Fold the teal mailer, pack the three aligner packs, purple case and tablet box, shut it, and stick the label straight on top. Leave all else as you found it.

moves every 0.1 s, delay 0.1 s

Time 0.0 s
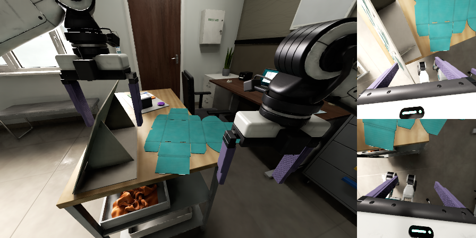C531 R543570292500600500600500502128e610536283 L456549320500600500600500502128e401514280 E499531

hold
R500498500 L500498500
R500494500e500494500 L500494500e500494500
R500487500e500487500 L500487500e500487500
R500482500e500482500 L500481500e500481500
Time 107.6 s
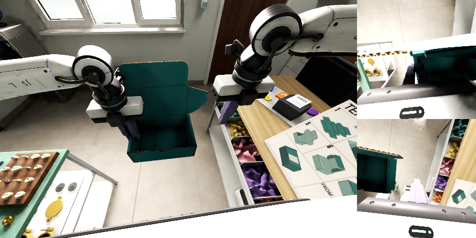C550 R539583315498600508599501513000e611510285 L460596305499600500599501512009e391529275 E493550

B514500498
B521500497
B527500495
B533500494
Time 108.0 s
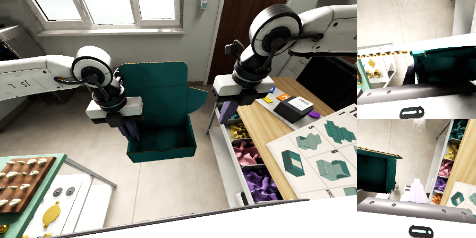C550 R539582315498600509599500513000e611510286 L460596305499600500599501512009e391529275 E493550

B538500494
B543500493
B548499492
B552499491
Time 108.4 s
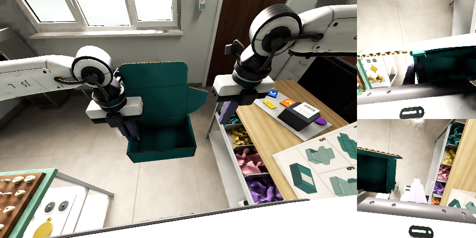C550 R539582315498600509599500513000e611510284 L460596305500600500599500512009e391529272 E493550

B556499491
B560500490
B564500489
B567499489
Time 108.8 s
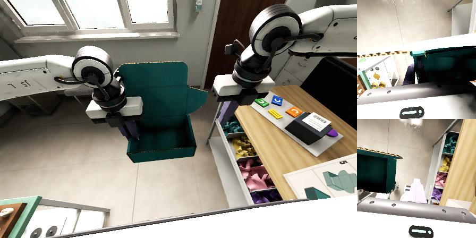C550 R539582315498600509599500513000e611510283 L460596305499600500599501512009e391529271 E493550

B569499489
R500500500 B570499489
B571499488
B572499488
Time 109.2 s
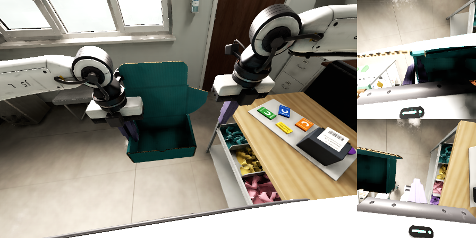C550 R539582315498600509599500513000e611510282 L460596305500600500599501512009e391529271 E493550

B573500488
B573500488
B572499488
B570499488
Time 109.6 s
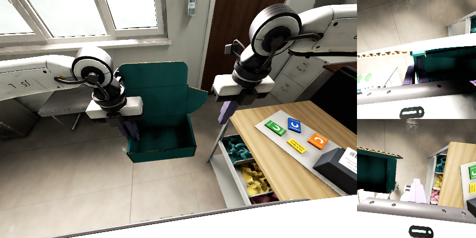C550 R539582315499600508599500513000e611510282 L460596305500600500599500512009e391529271 E493550

L501499500 B568499489
B566499489
B563499490
B560500490
